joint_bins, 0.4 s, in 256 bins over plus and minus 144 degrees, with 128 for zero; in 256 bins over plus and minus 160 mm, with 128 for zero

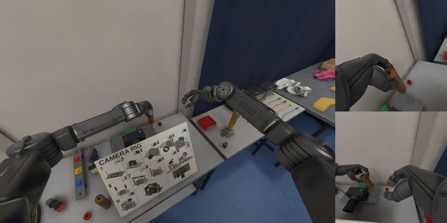R joints 66 26 -64 66 95 -48 18, 643 -22 1120, -24 64 -73, 94 34 -1, 20, tips 12 23 105, 20 55 105, 5 56 105, -9 33 56, -19 34 49. L joints 56 41 -70 90 25 -46 74, 647 162 1035, 25 -26 -93, -97 -12 -23, 24, tips 13 -21 104, 20 -57 105, 5 -60 105, -9 -34 48, -18 -34 44. Torso joints 881. Base. Camera 137 10 1555, 71 8 -70, 11 -99 0

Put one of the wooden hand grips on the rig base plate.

128 128 128 128 128 128 128 64 128 128 128 128 128 128 128 128 128 128 128 128 128 128 128 132 125 126 121 139 127 121 30 128 128 128 128 128 128 128 128 128 128 128 128 128 128 128 129 128 128 128
